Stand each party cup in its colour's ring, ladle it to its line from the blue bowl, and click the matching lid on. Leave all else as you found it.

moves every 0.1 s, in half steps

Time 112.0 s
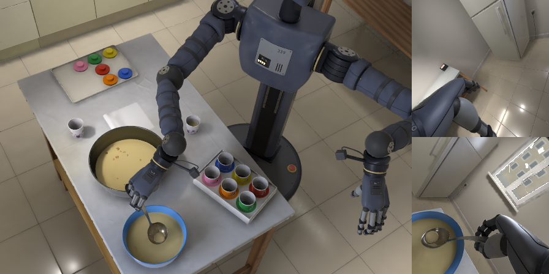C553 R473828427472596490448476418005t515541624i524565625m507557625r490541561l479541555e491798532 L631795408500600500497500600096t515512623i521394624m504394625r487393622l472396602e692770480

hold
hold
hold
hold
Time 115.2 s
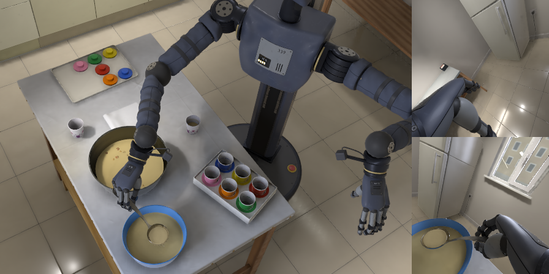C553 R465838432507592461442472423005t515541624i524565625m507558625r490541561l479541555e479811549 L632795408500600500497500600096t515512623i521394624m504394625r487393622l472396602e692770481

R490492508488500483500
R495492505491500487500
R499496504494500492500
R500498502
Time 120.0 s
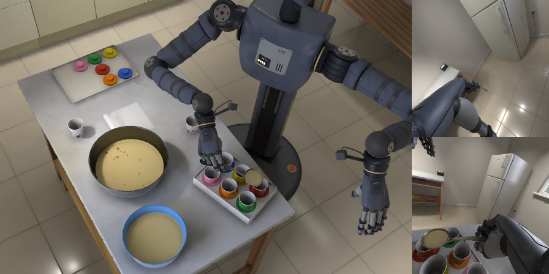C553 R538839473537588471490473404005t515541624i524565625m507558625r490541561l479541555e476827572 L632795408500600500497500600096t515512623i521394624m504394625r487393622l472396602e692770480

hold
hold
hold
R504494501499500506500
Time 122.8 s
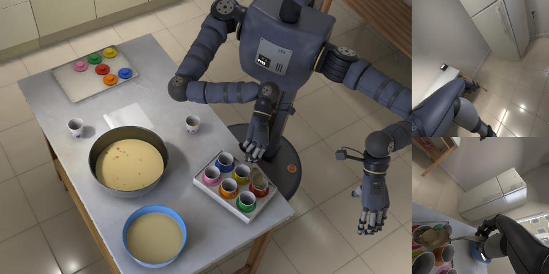C553 R560821471459589478511481402005t515542624i524565625m507558625r490541561l479541555e502803527 L632795408500600500497500600096t515512623i521394624m504394625r487393622l472396602e692770480

R521492499500500516500e524468477
R510496500e513480489
hold
hold
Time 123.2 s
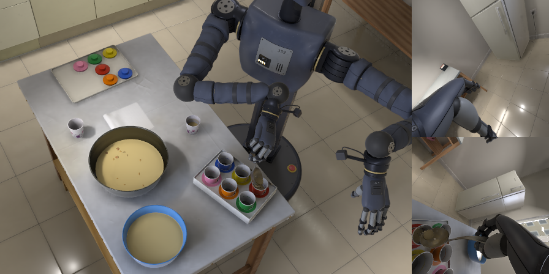C553 R562820471453585478512482402005t515542624i524565625m507558625r490541561l479541555e505799524 L632795408500600500497500600096t515512623i521394624m504394625r487393622l472396602e692770480

hold
hold
hold
hold
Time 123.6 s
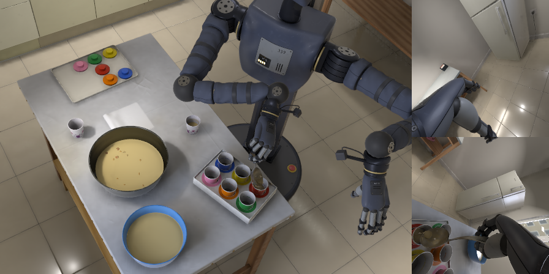C553 R562820471453586478512482402005t515542624i524565625m507558625r490541561l479541555e505799524 L632795408500600500497500600096t515512623i521394624m504394625r487393622l472396602e692770481

R498498501
R489500501500500492500
R479504501500500484500
R468510502498500475500
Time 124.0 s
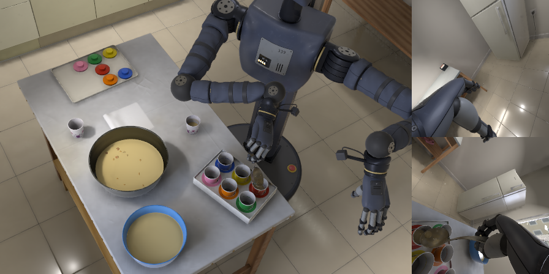C553 R560820471458588478511481402005t515542624i524565625m507558625r490541561l479541555e502801526 L632795408500600500497500600096t515512623i521394624m504394625r487393622l472396602e692770481

R460512502498500468500
R458514504497500464500
R458516502497500464500
R457514498498502468500
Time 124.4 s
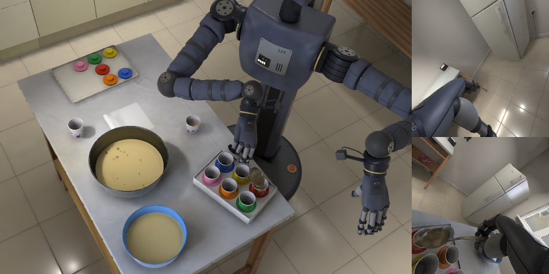C553 R552824471482595476506476403005t515542624i524565625m507558625r490541561l479541555e489810538 L631795408500600500497500600096t515512623i521394624m504394625r487393622l472396602e692770481

R454510493498506475500
R449504483497508481500
R438500474498510483500e466502537
R426498467498514485500e467496533
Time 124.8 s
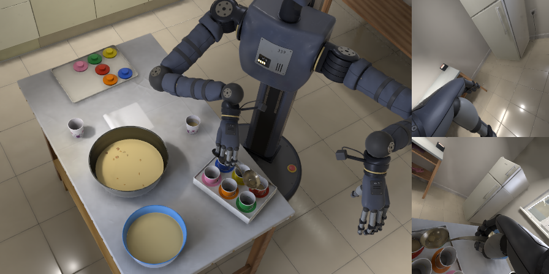C553 R541825468497597475496474403005t515542624i524565625m507558625r490541561l479541555e482813548 L632795408500600500497500600096t515512623i521394624m504394625r487393622l472396602e692770481

R417496461497516489500
R414496458500516494500
R416496456500518498500
R419496455500518502500
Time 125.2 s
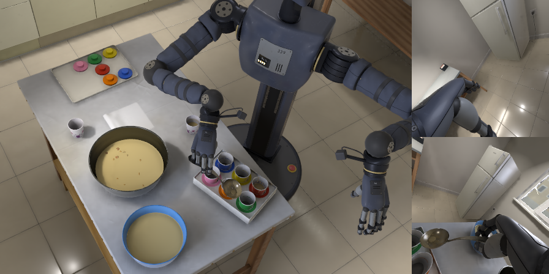C553 R525825460499597474484474405005t515542624i524565625m507558625r490541561l479541555e477812552 L631795408500600500497500600096t515512623i521394624m504394625r487393622l472396602e692770480

R420496455501516502500
R420496455501516502500
R420496455499518504500e496478491
R422496456499518504500
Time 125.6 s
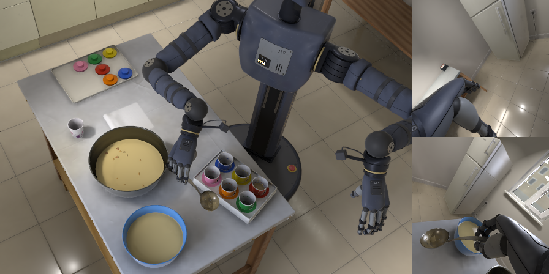C553 R504824449493597476471475408005t515542624i524565625m507558625r490541561l479541555e476808551 L631795408500600500497500600096t515512623i521394624m504394625r487393622l472396602e692770480

R422496456501518502500
R422496456501516502500
R422496456501516504500
R423496454499516504500
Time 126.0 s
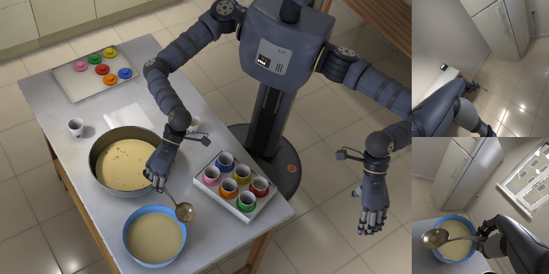C553 R486824440488597479459476412005t515542624i524565625m507558625r490541561l479541555e478804546 L632795408500600500497500600096t515512623i521394624m504394625r487393622l472396602e692770480

R427496455499516504500
R438500460501514504500
R453504466501512504500
R472510472502510507500
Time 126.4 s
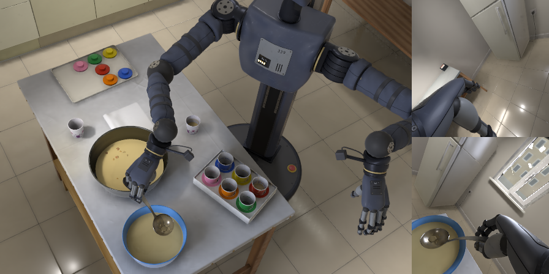C553 R472824431484597481451475417005t515542624i524565625m507558625r490541561l479541555e482800539 L632795408500600500497500600096t515512623i521394624m504394625r487393622l472396602e692770480

R486520480506506510500
R502530484507502512500
R512536486507500512500
R511538490504500507500
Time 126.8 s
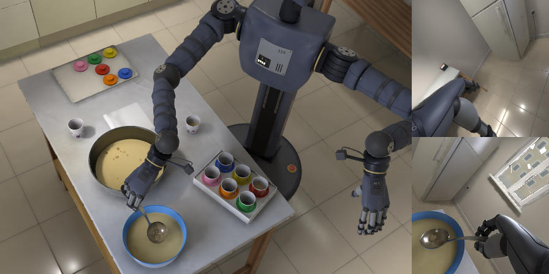C553 R471830427476596487451476416005t515542624i524565625m507558625r490541561l479541555e488799534 L632795408500600500497500600096t515512623i521394624m504394625r487393622l472396602e692770480

R505534497
R500534502498500500500e499512506
R495536505495500497500e491514510
R492536506494500492500
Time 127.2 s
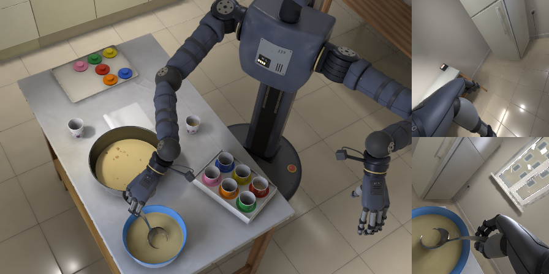C553 R471838427475596486451475417005t515542624i524565625m507558625r490541561l479541555e489802535 L632795408500600500497500600096t515512623i521394624m504394625r487393622l472396602e692770480

R492534508494500490500
R489528510491500487500
R484524513486500482500
R482522514484500480500
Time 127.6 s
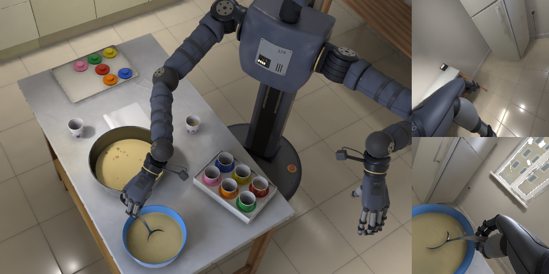C553 R469845429485597479448474419005t515542624i524565625m507558625r490541561l479541555e486808540 L632795408500600500497500600096t515512623i521394624m504394625r487393622l472396602e692770480

R482518514484500480500
R487506511486500482500
R490494508489500487500
R495484505494500492500
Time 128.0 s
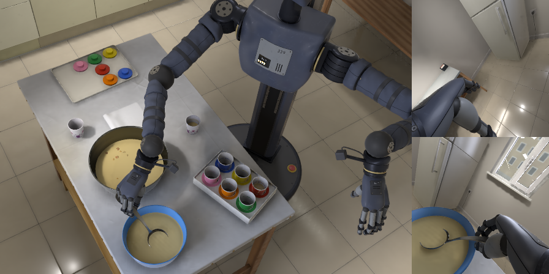C553 R466847431497595469445473421005t515542624i524565625m507558625r490541561l479541555e482811546 L631795408500600500497500600096t515512623i521394624m504394625r487393622l472396602e692770480

R497482503497500495500
R498480501
R500482502
R500482500
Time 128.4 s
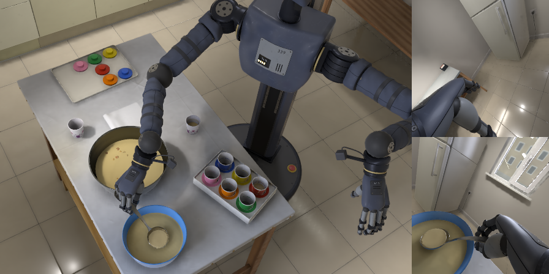C553 R466843431499595468444473422005t515542624i524565625m507558625r490541561l479541555e481811547 L632795408500600500497500600096t515512623i521394624m504394625r487393622l472396602e692770480

R500480500499500498500
R498482501497500497500
R495484503495500495500
R494486507493500488500
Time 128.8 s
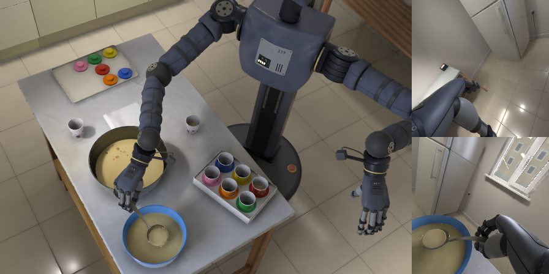C553 R465840431501594466443473422005t515542624i524565625m507558625r490541561l479541555e480810547 L632795408500600500497500600096t515512623i521394624m504394625r487393622l472396602e692770480

R492486508487500484500
R489488510486500482500
R490492508488500483500
R495494505491500487500
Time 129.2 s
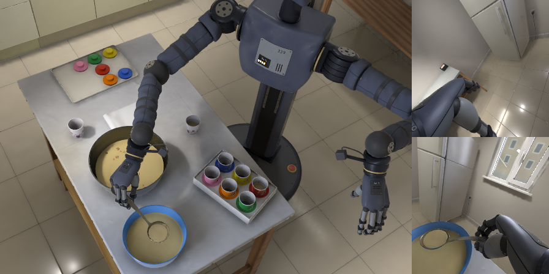C553 R464837433512590457440473425005t515542624i524565625m507558625r490541561l479541555e477812551 L631795408500600500497500600096t515512623i521394624m504394625r487393622l472396602e692770480

R497496503493500494500
R500498502497500497500
hold
R500498500
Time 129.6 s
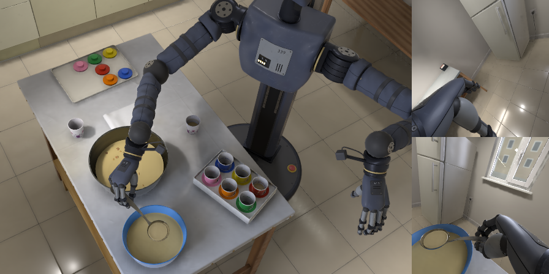C553 R463837433515588455439472426005t515542624i524565625m507558625r490541561l479541555e477812553 L632795408500600500497500600096t515512623i521394624m504394625r487393622l472396602e692770480

hold
hold
hold
hold
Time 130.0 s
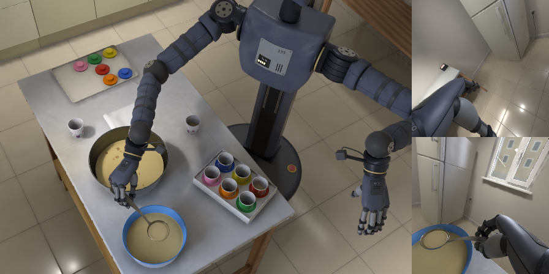C553 R463836433515588455439472426005t515542624i524565625m507558625r490541561l479541555e477812552 L632795408500600500497500600096t515512623i521394624m504394625r487393622l472396602e692770480

hold
hold
hold
hold
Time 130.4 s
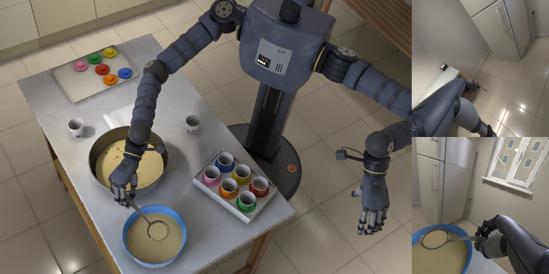C553 R463836433515588455439472426005t515542624i524565625m507558625r490541561l479541555e477812552 L632795408500600500497500600096t515512623i521394624m504394625r487393622l472396602e692770480

R503498503498500501500
R508496508497500505500
R515494514497500505500e491506518
R524494518495498503500e491510520
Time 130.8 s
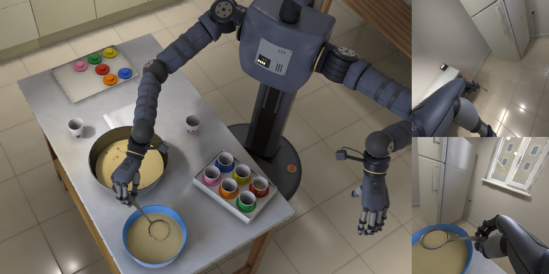C553 R465836434512588454440469426005t515542624i524565625m507558625r490541561l479541555e476813555 L632795408500600500497500600096t515512623i521394624m504394625r487393622l472396602e692770480

R535496525e492514525
R544494530498496501500
R551494535500492502500
R558498539500488498500
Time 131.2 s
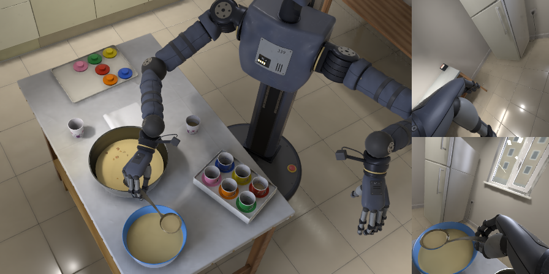C553 R473835439512587452442467425005t515542624i524565625m507558625r490541561l479541555e475817561 L632795408500600500497500600096t515512623i521394624m504394625r487393622l472396602e692770480

R564500541503484497500
R570500542503482497500
R573502545501482496500
R575502546500482498500e491508527
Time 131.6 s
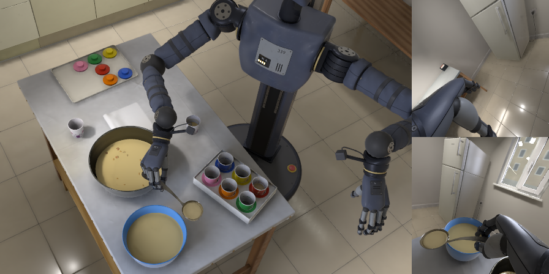C553 R491835450520587456453469418005t515542624i524565625m507558625r490541561l479541555e473820568 L632795408500600500497500600096t515512623i521394624m504394625r487393622l472396602e692770480

R575504546500482498500e492506523
R577504546500484498500e499510522
R577506546500486500500e503514519
R577506546500486498500
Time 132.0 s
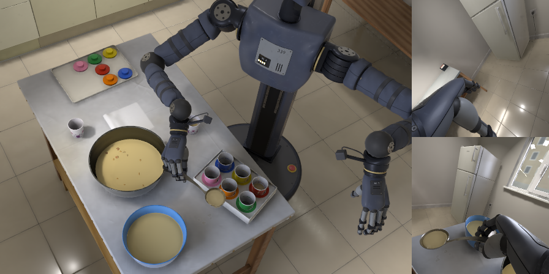C553 R508836460525588459463469413005t515542624i524565625m507558625r490541561l479541555e473822573 L631795408500600500497500600096t515512623i521394624m504394625r487393622l472396602e692770480

R577508546501484496500
R578508544503484497500
R572508541503486497500
R567508537501488496500
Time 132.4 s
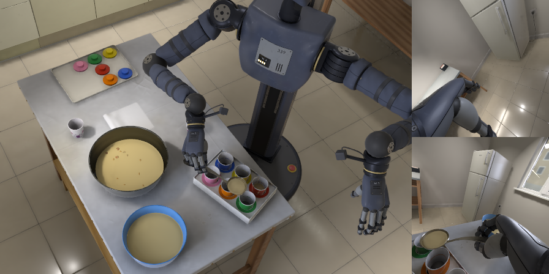C553 R525838469531588463472471408005t515542624i524565625m507558625r490541561l479541555e475826575 L632795408500600500497500600096t515512623i521394624m504394625r487393622l472396602e692770480

R556506532501490496500
R547504528500490498500
R536500521498492501500e502504499
R527498517497496503500
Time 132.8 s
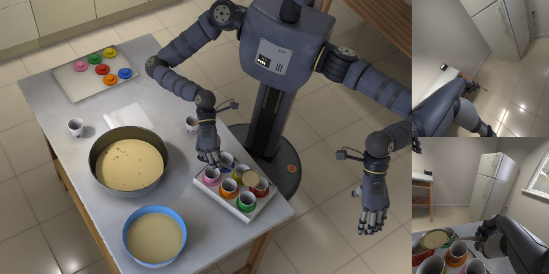C553 R536839475533587465479471407005t515542624i524565625m507558625r490541561l479541555e476829575 L632795408500600500497500600096t515512623i521394624m504394625r487393622l472396602e692770480

R514496510497498503500
R505498503
hold
R500498500500500498500
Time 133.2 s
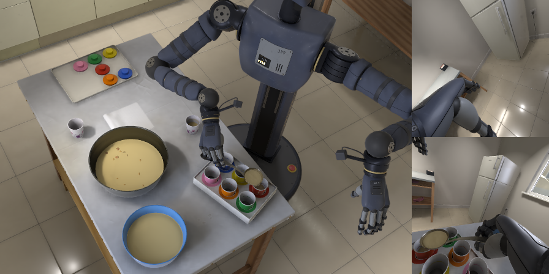C553 R538839476532588464480469407005t515542624i524565625m507558625r490541561l479541555e477829575 L632795408500600500497500600096t515512623i521394624m504394625r487393622l472396602e692770480

hold
hold
R500500500
hold
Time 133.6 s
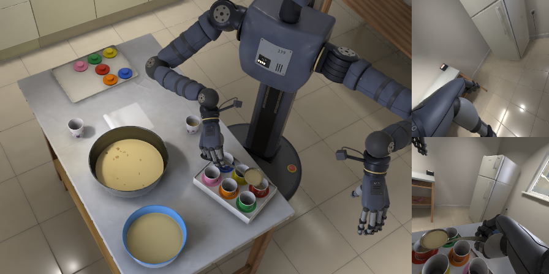C553 R538839476532588464480469407005t515542624i524565625m507558625r490541561l479541555e477829575 L632795408500600500497500600096t515512623i521394624m504394625r487393622l472396602e692770480

hold
hold
hold
hold
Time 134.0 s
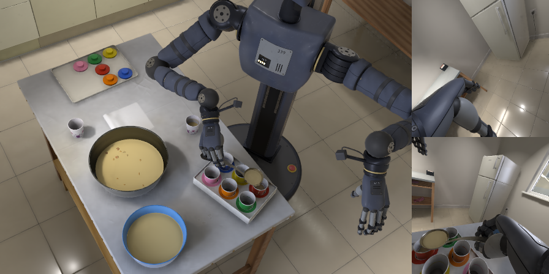C553 R538839476532588464480469407005t515542624i524565625m507558625r490541561l479541555e477829575 L632795408500600500497500600096t515512623i521394624m504394625r487393622l472396602e692770480

hold
hold
hold
hold
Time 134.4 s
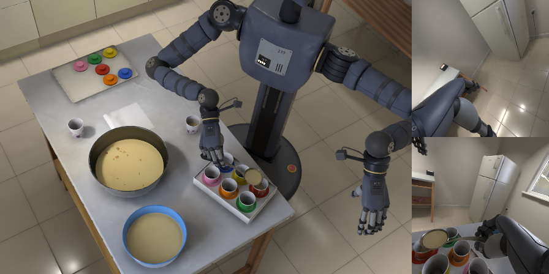C553 R538839476533588464480469407005t515542624i524565625m507558625r490541561l479541555e477829575 L632795408500600500497500600096t515512623i521394624m504394625r487393622l472396602e692770480

R504494501500500506500
R510488500503500513500
R517482498503500519500
R519480499503500521500
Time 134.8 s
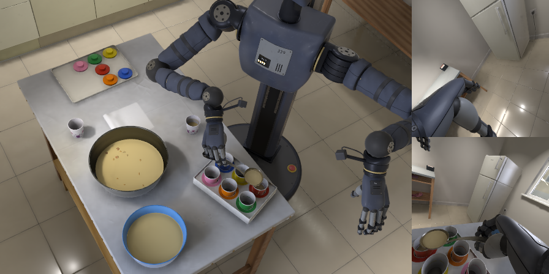C553 R540837476524591466483469406005t515542624i524565625m507558625r490541561l479541555e478828570 L631795408500600500497500600096t515512623i521394624m504394625r487393622l472396602e692770480

R517480498503500519500
R515482500504500517500
R513486499502500515500
R513486499503500513500
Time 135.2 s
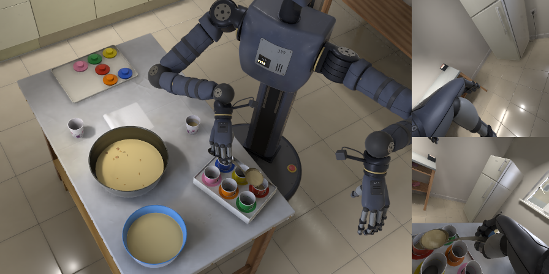C553 R543833476511594468487470406005t515542624i524565625m507558625r490541561l479541555e481826561 L632795408500600500497500600096t515512623i521394624m504394625r487393622l472396602e692770480

R513486497503500513500
R513484497502500515500
R513484499502500515500
R513486499503500513500
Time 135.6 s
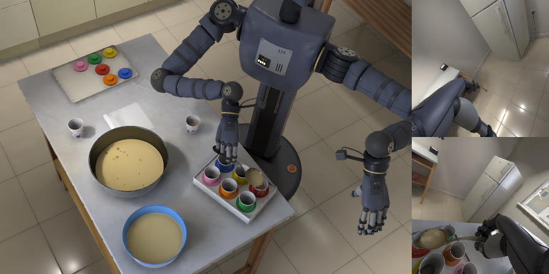C553 R545830475500596471490471405005t515542624i524565625m507558625r490541561l479541555e484823553 L632795408500600500497500600096t515512623i521394624m504394625r487393622l472396602e692770480

R511488499501500511500
R509492498502500509500
R506496500
hold
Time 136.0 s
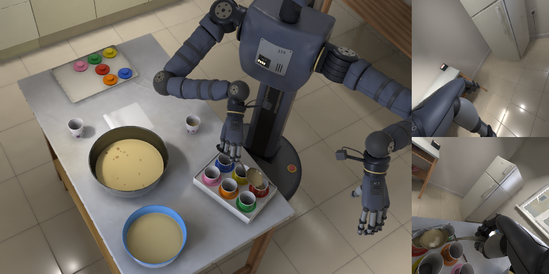C553 R547829475494596472492472404005t515542624i524565625m507558625r490541561l479541555e486821548 L632795408500600500497500600096t515512623i521394624m504394625r487393622l472396602e692770480

R495502503498500493500
R489506503497500487500
R485510502496500483500
R485512502497500481500e480512540
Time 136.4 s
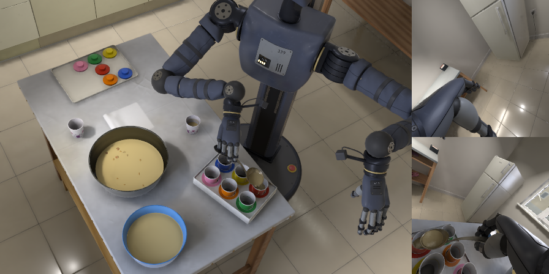C553 R546830475502595470490471405005t515542624i524565625m507558625r490541561l479541555e484823553 L632795408500600500497500600096t515512623i521394624m504394625r487393622l472396602e692770480

R489510503498500485500e484508531
R496506501499500489500
R500504500498500493500
R498502500499500496500
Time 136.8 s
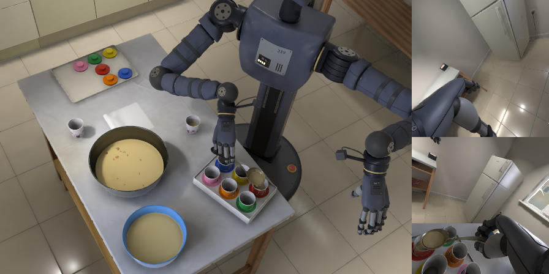C553 R545832475510594469487470405005t515542624i524565625m507558625r490541561l479541555e482825558 L632795408500600500497500600096t515512623i521394624m504394625r487393622l472396602e692770480

R498502501499500496500
R498502501499500496500
R500502502
R500504502499500496500
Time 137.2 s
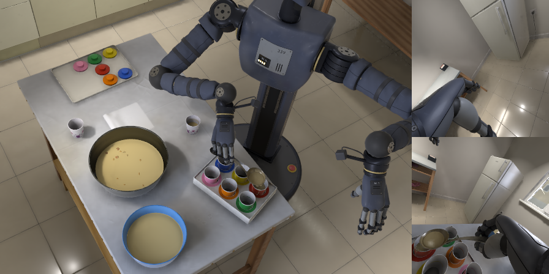C553 R544832476512594468487470406005t515542624i524565625m507558625r490541561l479541555e481825560 L632795408500600500497500600096t515512623i521394624m504394625r487393622l472396602e692770480

R500504500
R496502499499500496500
R492500492
R487500484
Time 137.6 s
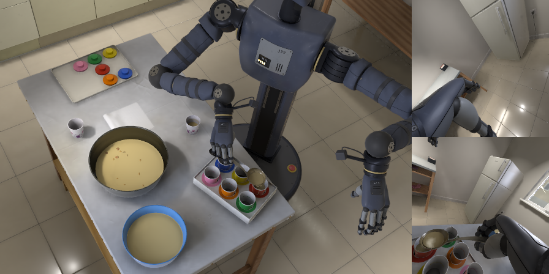C553 R543833475515593468486470406005t515542624i524565625m507558625r490541561l479541555e481826561 L632795408500600500497500600096t515512623i521394624m504394625r487393622l472396602e692770480

R478498474
R468496463500500502500
R462496455501500504500
R462496453
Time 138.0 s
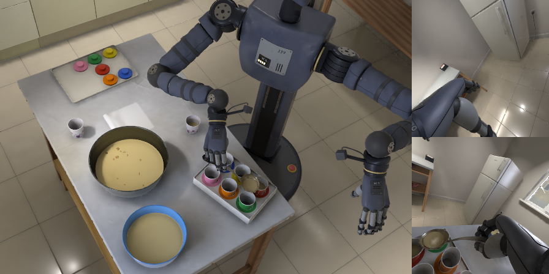C553 R537833467513594468486470406005t515542624i524565625m507558625r490541561l479541555e480823560 L632795408500600500497500600096t515512623i521394624m504394625r487393622l472396602e692770480

R471494460501500504500
R481492470502500509500e497478479
R499486481500500515500e503476470
R513484491503500521500
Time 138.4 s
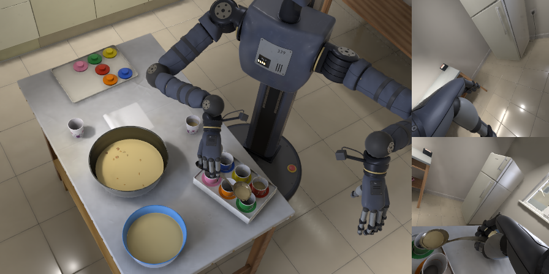C553 R532831460507595470489470405005t515542624i524565625m507558625r490541561l479541555e480819555 L631795408500600500497500600096t515512623i521394624m504394625r487393622l472396602e692771480

R520484495504500524500
R522482495503500521500
R523484498503500519500
R521484497503500519500
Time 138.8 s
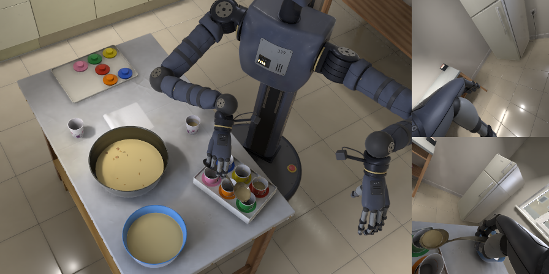C553 R536828459490596473494472404005t515542624i524565625m507558625r490541561l479541555e484814546 L632795408500600500497500600096t515512623i521394624m504394625r487393622l472396602e692770480

R521484497503500519500
R524484496503500519500
R526486496503500519500
R525488498503500519500
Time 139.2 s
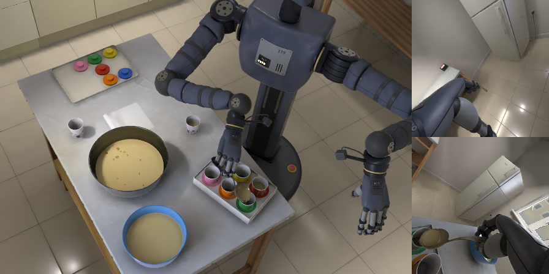C553 R541825458476594476498474403005t515542624i524565625m507558625r490541561l479541555e489810538 L632795408500600500497500600096t515512623i521394624m504394625r487393622l472396602e692770480

R524486496503500519500
R526486494503500521500
R530486495504500524500t502503499i499497500m499498499
R534488496504500524500
